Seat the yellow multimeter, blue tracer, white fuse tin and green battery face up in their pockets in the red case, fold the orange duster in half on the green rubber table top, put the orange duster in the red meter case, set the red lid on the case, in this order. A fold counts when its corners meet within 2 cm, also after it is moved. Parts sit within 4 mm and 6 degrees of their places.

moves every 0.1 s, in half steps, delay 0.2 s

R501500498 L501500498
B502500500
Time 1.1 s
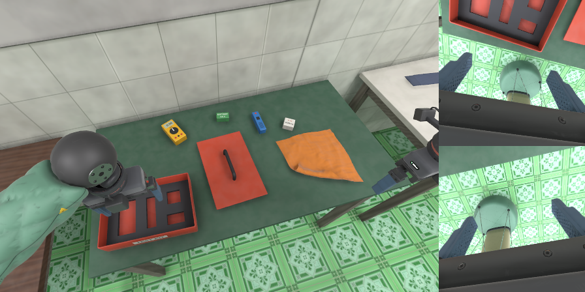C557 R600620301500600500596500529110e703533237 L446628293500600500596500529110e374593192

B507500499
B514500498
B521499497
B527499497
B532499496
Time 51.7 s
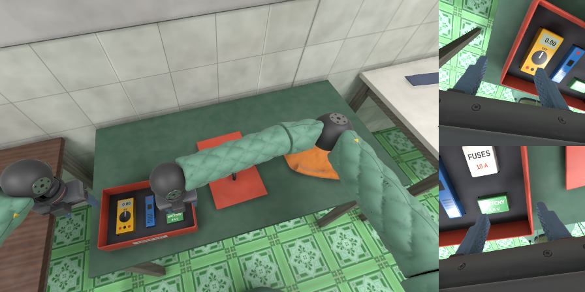C557 R471676309500600501595500530069e592635351 L400662304500600500591500541069e353613189

R626498545500466500500 L624506537500470500500
R625496547501468498500 L625504535500472500500
R625496547501468498500 L625504535501472498500
R627496548501466498500e640490477 L627506536501470498500e527486617
R628496546500466500500e641488468 L627506536500470500500e532484620
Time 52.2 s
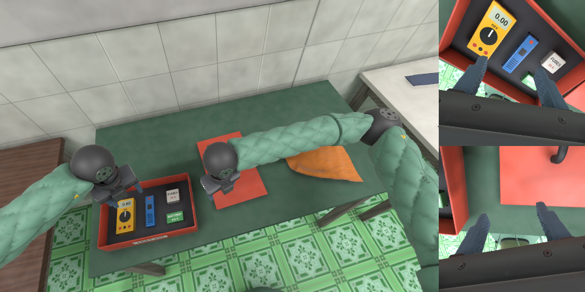C557 R503674322500600501582500557069e628634350 L431664313500600500578501563069e356608216

R626496545500466500500e635488462 L624504537500472500500e539486624
R628498546499466497500e635492454 L625506535500472500500e547488622
R627496548499466497500e630490448 L624504537501470498500e556488623
R625496547500466500500e625490440 L624504537501470498500e563492622
R624496546500468500500e620488436 L623506534500472500500e566490617
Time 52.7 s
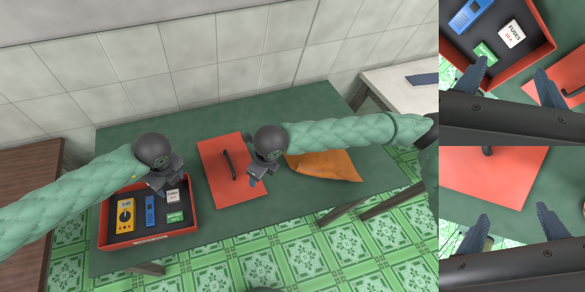C557 R536673334500600500560500580069e664631339 L464665322500600500559501581069e368604247

R625496547501468498500 L626508534500472500500
R625494547501466498500 L625506535502470501500
R625496544500466500500 L622506536503472499500
R625496544500466500500 L622504536501472498500e590496600
R622496545501466498500 L621504535501472498500e596492595
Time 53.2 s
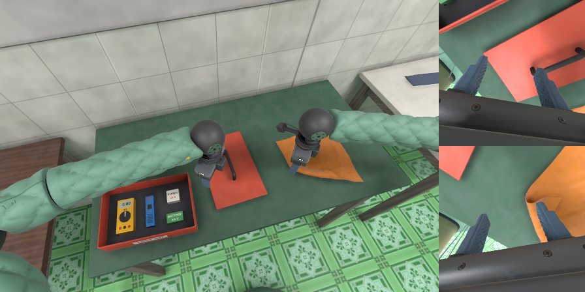C557 R565672345500600500537500593069e688629325 L493667331499600500538501592069e383602271

R622496545501466498500 L621504535501472498500e601492589
R625496547501466498500e570486423 L624508537501470498500e605504586
R625496547500466500500e562484425 L624506537500470500500e608506581
R624494546500466500500 L622504536502472501500e614500575
R620496544501468498500 L623506534503472499500e612504567
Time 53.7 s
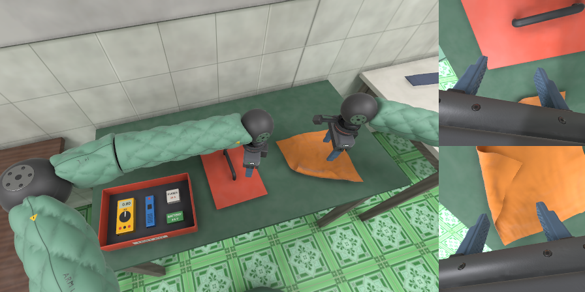C557 R601671358500600500505500600069e714624299 L528668342500600499510501599069e414601299

R612494542503470499500 L623506534501470498500e617504561
R593494535503474499500 L617504533501472498500e612508553
R568498523501480498500 L609506531501474498500e610506545
R539496513501488498500 L591502527503478499500e591506534
R516498505 L565504519503484499500e568508523
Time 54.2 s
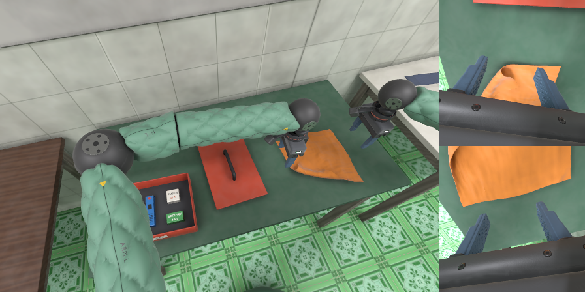C557 R627671368499600500481500598069e723622286 L556670350500600499487501599069e438601312

L536500509501492498500
L514500504
hold
hold
hold
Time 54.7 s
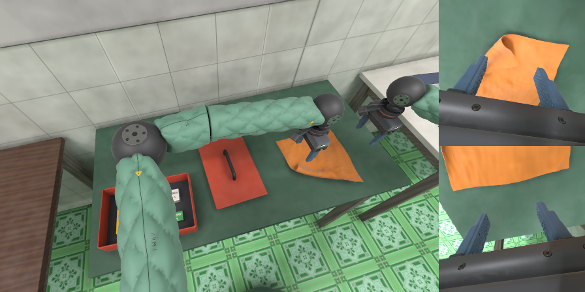C557 R632670370500600501475499597069e724622284 L572671355500600500475500597069e452602317

hold
R497500498 L496500495
R495500497
R495498497 L495498497
hold
hold
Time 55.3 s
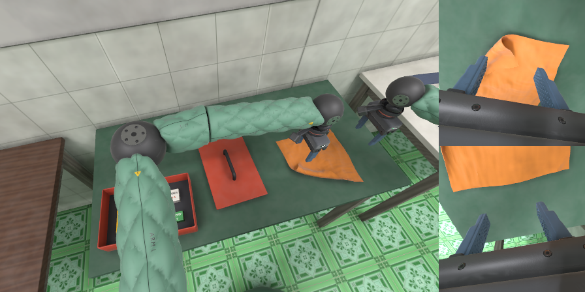C557 R632670370500600501475499597069e724622284 L571671354500600500476500597069e452602317

hold
L508518509503504502471
L518538522508510502500
L529560533512518503500
L533568542515520502500
L535576543515522502500
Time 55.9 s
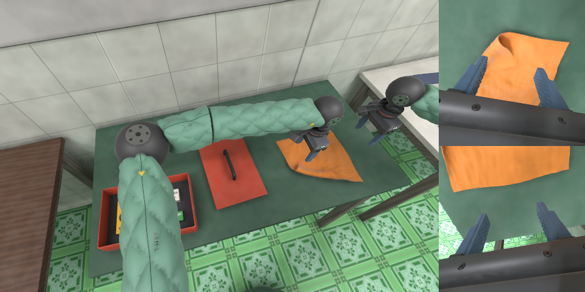C557 R632670370500600501475499597069e724622284 L573674357499600502479498598066e454604318

L529572538515520502500
L518564524
L508554509
L500542500
L498528492
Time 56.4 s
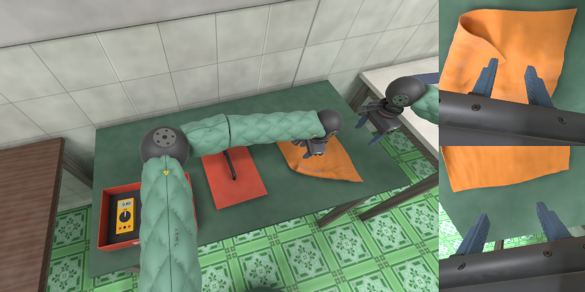C557 R632670370500600501475499597069e724622284 L581694367499599513495487599040e465614321

L495514481
L493504473
L491502467
L492502465
L493502464
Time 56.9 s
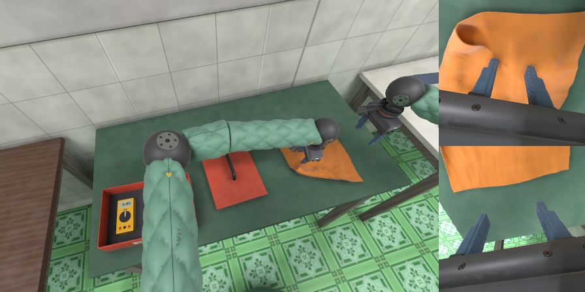C557 R632670370500600501475499597069e724622284 L580699363499599514495486599040e463615320

L493502464
L492502465
L492500465
L491496464e492490498
L492492463
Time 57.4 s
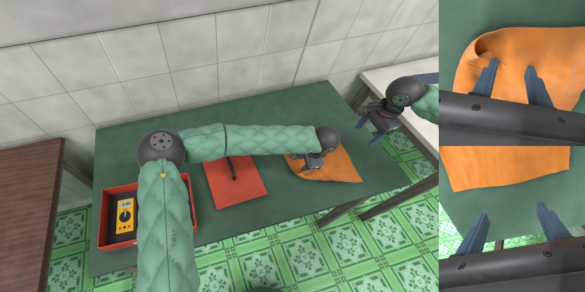C557 R632670370500600501475499597069e724622284 L579699355499599514495486599040e460615320

L493488461
L492484458
L489486455
L488486454
L491474460
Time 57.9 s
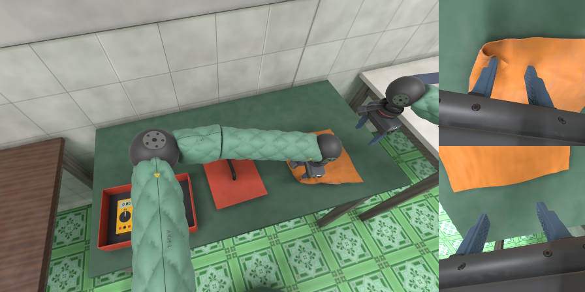C557 R632670370500600501475499597069e724622284 L577696346499599514495486599040e456611319

L494452471
L494428490
L491418508496496500500
L483432537489486498500
L476456558480476498500
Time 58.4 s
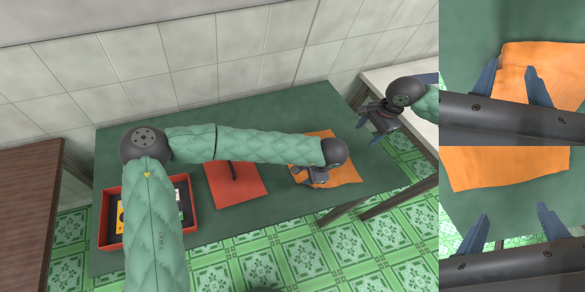C557 R632670370500600501475499597069e724622284 L575685339499599514495486599040e453604317

L478474559480474498500
L484484544486480496500
L493492519
hold
L499500497500500500500
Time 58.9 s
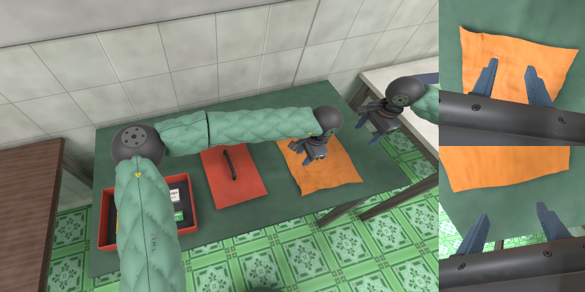C557 R632670370500600501475499597069e724622284 L571676352500600500477500597040e450605317

L498500499
R497502498500500500471 L498502499
R489518496 L497516501
R481540493 L498534503
R471564490 L498556508
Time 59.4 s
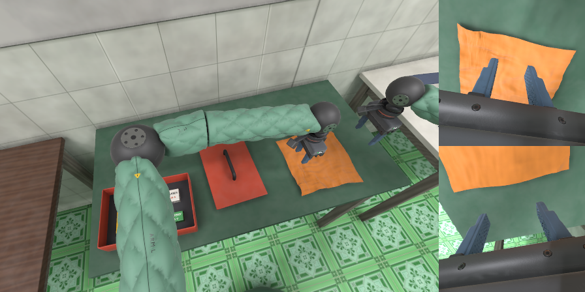C557 R631671370500600501475499597069e723623285 L570676352500600500477500597040e450605317

R465576489500502500500e484512523 L498568511
R463582488e484516523 L497570510500498500500
R467576490 L496564507
R479566492 L499552502
R490552497 L498542499
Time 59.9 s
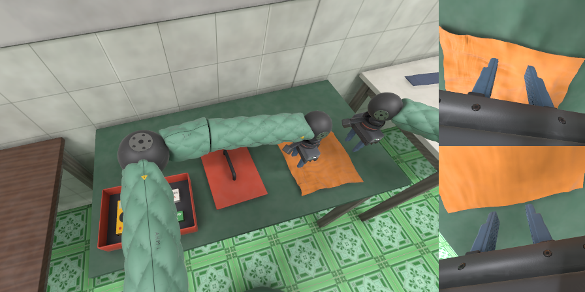C557 R624689368500600500476500597040e721627289 L570691355500600500476500597040e452614318

R497540498 L498532499
R498530496 L498524499
R499516497 L498512499
hold
hold
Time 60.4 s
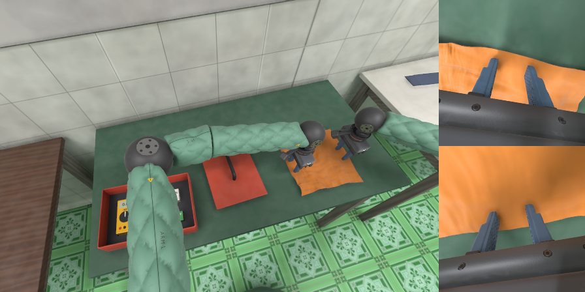C557 R622700368500600500476500597040e720629290 L570700355500600500476500597040e453618318

R501504498500500500496 L497506498500500500496
R503504499 L495506497
hold
R503504499500500500496 L495506497500500500496
hold
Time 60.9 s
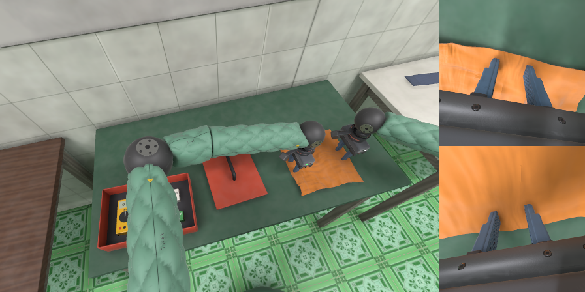C557 R622700368500600500476500597036e720629290 L570700355500600500476500597037e452618318

R501504498500500500496 L497506498500500500496
hold
R501504498500500500496 L497506498499500502496
hold
R501504498501500498496 L497506498500500500496
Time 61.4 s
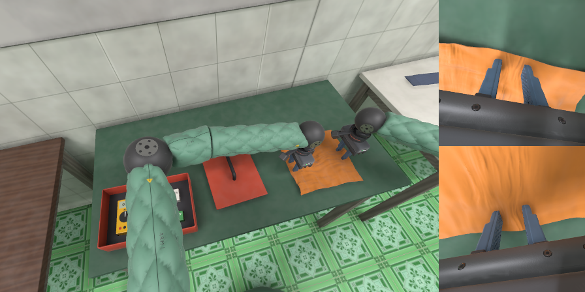C557 R622700368500600500476500597027e720629290 L570700355500600500476500597027e452618318

hold
R501504498500500500496 L498506496500500500496
hold
R500504500500500500496 L498506496500500500496
hold
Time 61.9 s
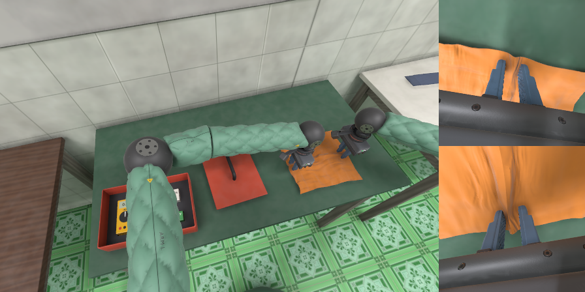C557 R622700368500600500476500597021e720629290 L570700355500600500476500597020e452618318

R500504500500500500496 L497506498500500500496
hold
R501504498500500500496 L497506498500500500496
hold
R501504498501500498497 L497506498500500500497
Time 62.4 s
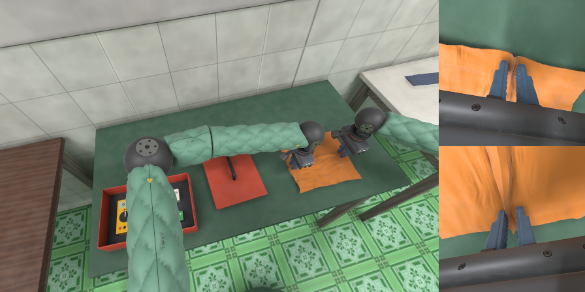C557 R622700368500600500476500597010e720630290 L570700355500600500476500597009e452618318

hold
R501504498500500500497 L497506498500500500497
hold
R500502500 L498502499
R497484510 L495484509
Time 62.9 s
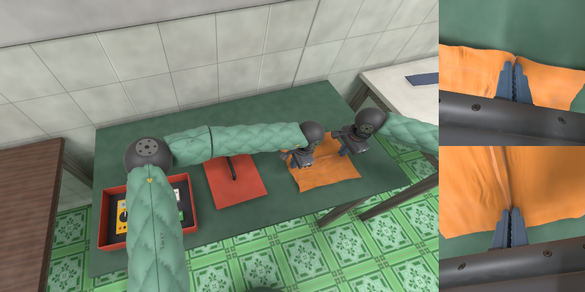C557 R622700368500600500476500597002e720629290 L570700355500600500476500597002e452618318

R494462522 L492462521
R492438534500500500505 L488440532500500500505
R490426538 L489428535
R490426538e480486530 L488426537
R489424540e479482532 L489424540
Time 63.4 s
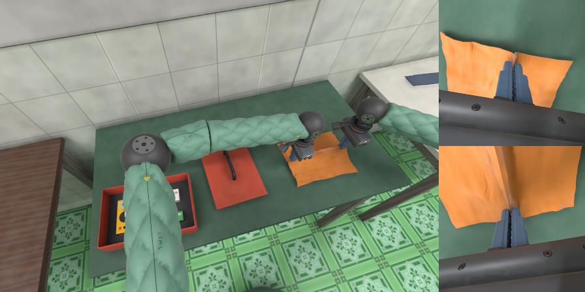C557 R621691373499600499476500597002e718629293 L568691360500600500476500597002e452615318

R489424540 L488424541e505460499
R490424538 L490426538
R491426536 L489426535
R491434527503500499500 L491436527502500501500
R499476497504500500500 L498476499504500500500
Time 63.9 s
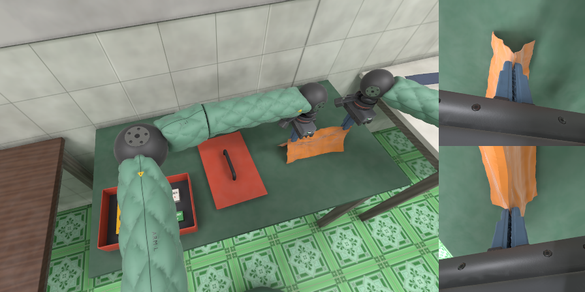C557 R618670385499600499476500597002e712624301 L566670372500600500477500597002e453603317

R508520466507500500500 L507522465506500501500
R514550448508502502500 L510550446508500502500
R510554446508500502500 L510554446510500503500
R510554446508500502500 L509552448508500502500
R510554446508500502500 L509554448508500502500
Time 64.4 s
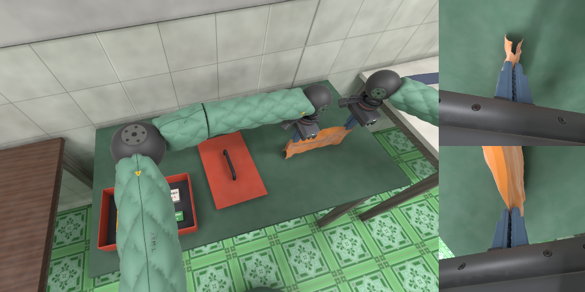C557 R620674378498600505477495597002e717624295 L567674365499600505477494597002e451603317

R513550445508500502500 L512550447508500502500
R512544447508500502500 L512544447508500502500
R511540449508500502500 L512540447506500501500
R511536449506500501500 L509536448506500501500
R510532450506500501500 L508534449506500501500e514502504
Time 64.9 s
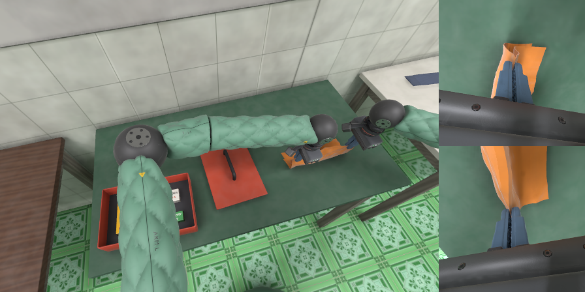C557 R623687365497599512477487596002e725625282 L570687352497599512477487596002e452607317

R513530450506500501500 L510530450506500501500e514500504
R513530450506500501500 L511528449506500501500e516508505
R511528449506500501500 L511528449506500501500
R508526454506500501500 L508526454505500503500
R508522463506500501500 L506522462505500503500
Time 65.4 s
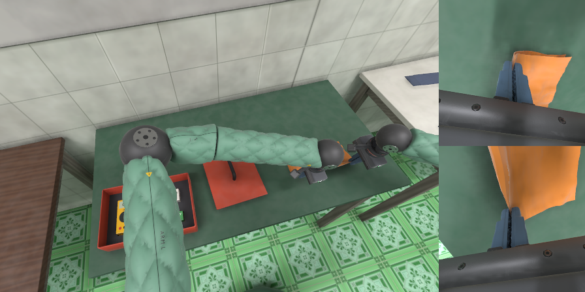C557 R626694353495598517477482596002e729624273 L573694340496598517477482596002e454607318

R507514476 L504514477
L501504491
hold
R498498499
R499498497500500500540 L499498497500500500540
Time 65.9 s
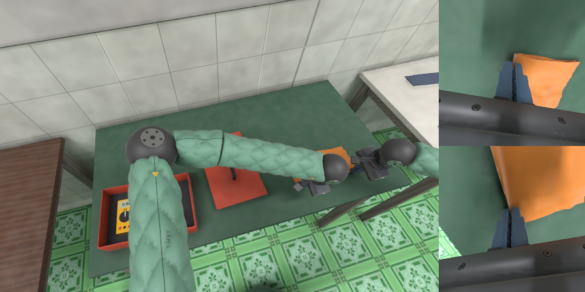C557 R627698347495598520477479595002e732623266 L574698334495598520477479595002e457609319

R499498497500500500540 L499498497500500500540
R500498500501500498540 L499500497500500500540
R498498499501500498540 L498500499500500500531
R498498499500500500524
R499500497
hold
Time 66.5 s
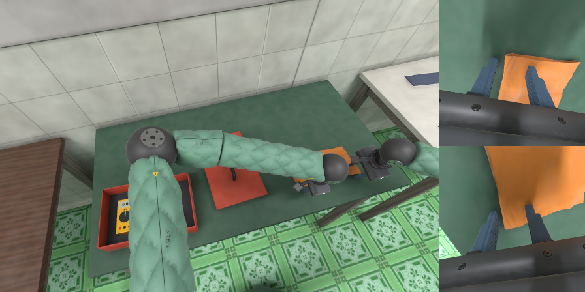C557 R627698347495598520477479595052e732623266 L575698334495598520477480595042e457609319

hold
hold
hold
hold
hold
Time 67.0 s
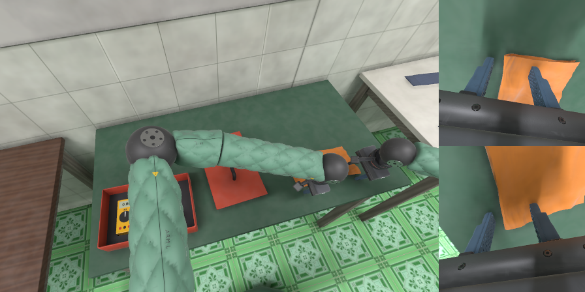C557 R627698347495598520477479595052e732623266 L574698334495598520477480595052e457609319

R499498497500500500496 L499500497501500498496
hold
L498500496500500500496
R498500499501500498496
L498500499502500501496
R498500499500500500496
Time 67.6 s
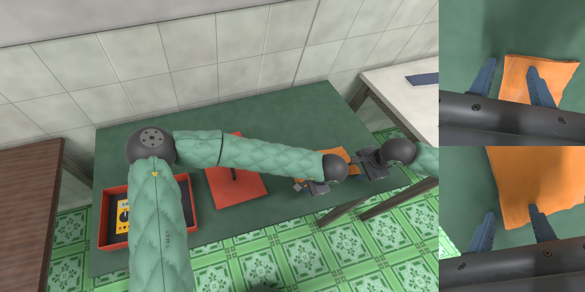C557 R627698347495598520477479595044e732623266 L574698334495598520477480595045e457609319

L499498497500500500496
R499498497500500500496 L499498497
L498498499500500500496
R499498497500500500496 L498500499
L499500497500500500496
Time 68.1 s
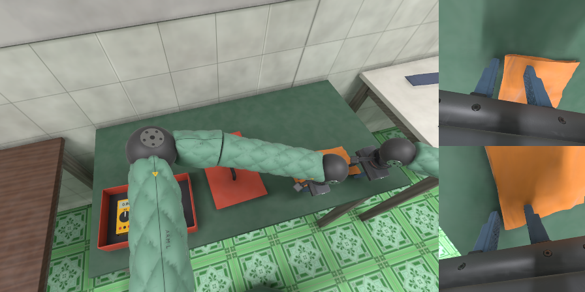C557 R627698347495598520477479595036e732623266 L574698334495598520477479595033e457609319

R498500499500500500496 L499500497
L499498497500500500496
R499498497502500501496
R499498497 L498500499501500498496
R499498497501500498496
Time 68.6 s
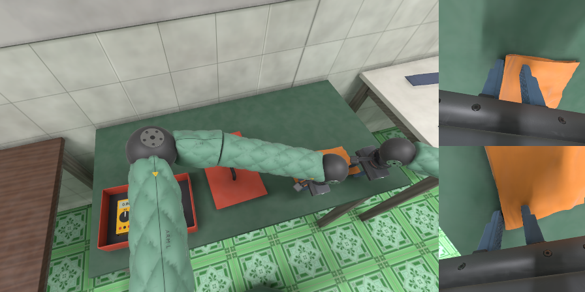C557 R627698347495598520477479595024e732623266 L574698334495598520477479595025e457609319

L498500499500500500496
R498500499500500500496
L499498497500500500496
R499498497500500500496
L499500497500500500496
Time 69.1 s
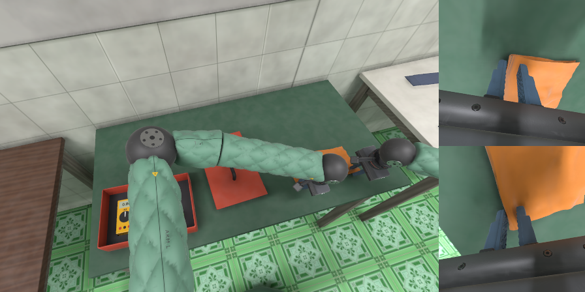C557 R627698347495598520477479595016e732623266 L574698334495598520477479595013e457609319

R498498499500500500497
L499500497500500500497
R499500497500500500497
L498498499500500500497
hold
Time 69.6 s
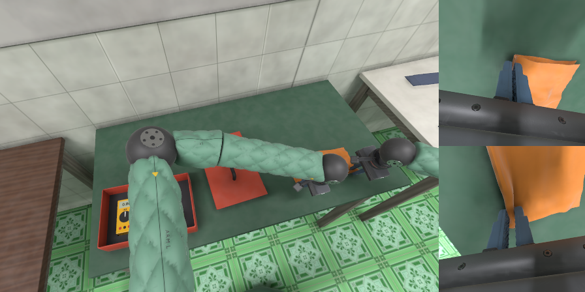C557 R627698347495598520477479595010e732623266 L574698334495598520477480595002e457609319

hold
L499500497502500501505
hold
R498500499
L498502499
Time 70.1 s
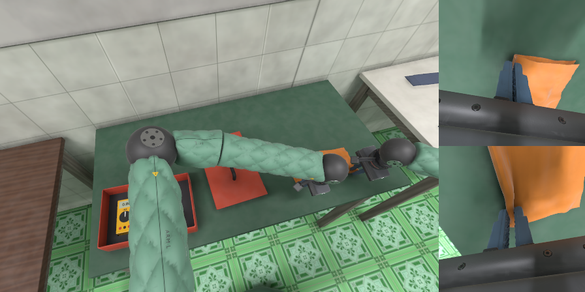C557 R627698347495598520477479595010e732623266 L574698334494598520477479595002e457609319

hold
R499500497
L499500497
hold
R498500499
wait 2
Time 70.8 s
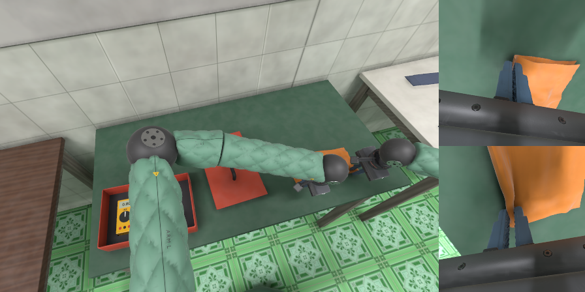C557 R627698347495598520477479595010e732623266 L574699334494598520477479595002e457609319

R499500497
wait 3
R499478506498500499500 L497478505497500498500
R497452512495500497500 L495452513495500497500
R493428519492500498500 L493428519492500498500
R491416523490500497500 L492418521490500497500
R490410525490500497500e485494538 L493410524490500497500
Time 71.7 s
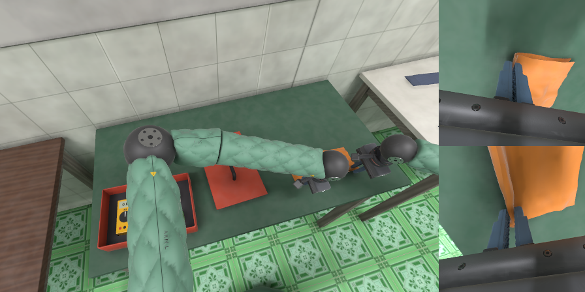C557 R627693349496598518477482596010e731623269 L574692336496598518477481596002e455606318

R492408526490500497500e484490539 L492410526490500497500
R493410524489500498500e481490540 L493412524489500498500
R493414524488500497500e478492545 L490412525489500498500
R490410525490500497500 L492408526489500498500
R487410523490500497500 L489410524490500497500
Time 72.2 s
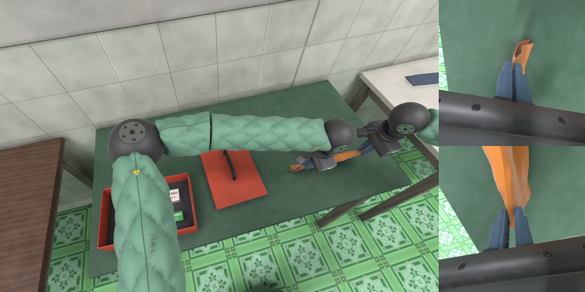C557 R626670356497600509477491597009e727621278 L573670343498600509477491597002e451597316

R475414516490500497500 L475416516490500497500
R456426504492500498500 L454424503492500498500
R427450483497500498500 L426452485
R404474466 L404476466
R393490457e451498569 L393492457e399498455
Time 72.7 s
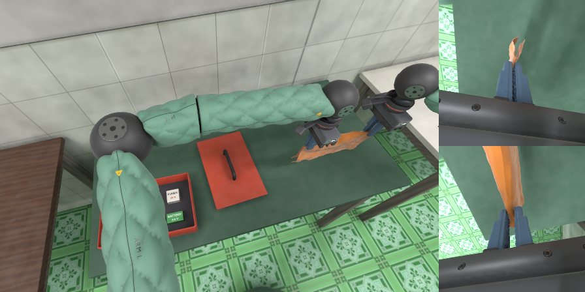C557 R618649360500600501476499597009e719619292 L566649347500600501477499597002e442590312

R391498453500502500500e446496570 L391496453e397500450
R394500452e441498570 L394500452497500501500e406502448
R392500451e434502575 L392500451
R394500452e430502573 L394500455
R394500452e423500573 L394500455500502500500
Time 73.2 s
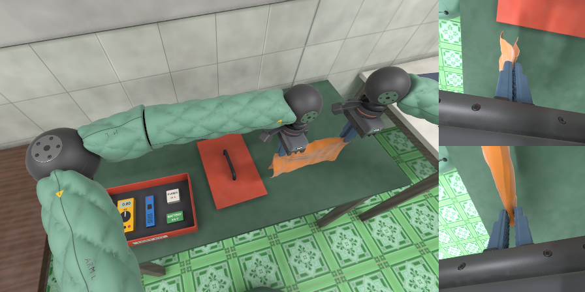C557 R591647349500600501477499597009e705618310 L539647336500600500477500597002e416589298

R392500451e415502575 L393500454
R394500452e411502573 L393500454
R392500451e403498571 L391500453
R394500452500502500500e398494568 L391500453
R394498452e396496564 L394500455
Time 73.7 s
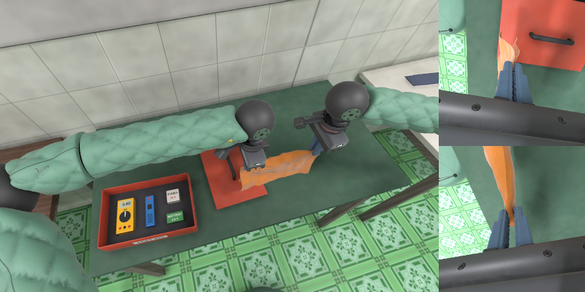C557 R567647339500600500477500597009e688618325 L514647327500600501478499597002e396591283

R395498453e392498560 L394498455499502502500
R392500451e386496557 L391500453
R395500453 L395498453
R394500452 L394500452
R395500453499502502500 L394500455e443520386
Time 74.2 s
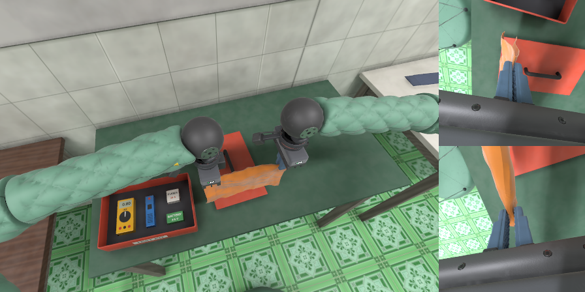C557 R536647326500600500478500598009e655615344 L483647314500600500479500598002e371596252

R395500453 L396500456e449522385
R397500454 L397498454500502500500e457522383
R398500453 L397500454e462526381
R395500453 L394498455e470526381
R397500454 L396500456e477526385
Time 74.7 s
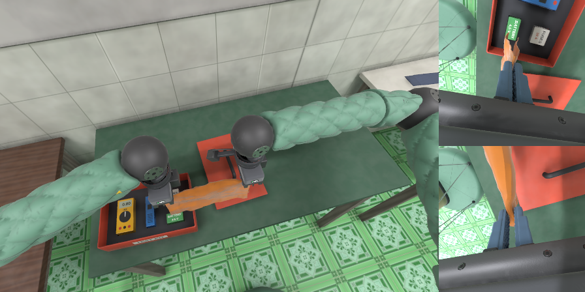C557 R509647315500600500479500598009e623613352 L456647303500600500479500598002e358602220

R398500453 L397500454
R396498452500502500500 L395498453
R400500454 L399500455
R402504457 L401502459
R409512461 L409510461499502502500
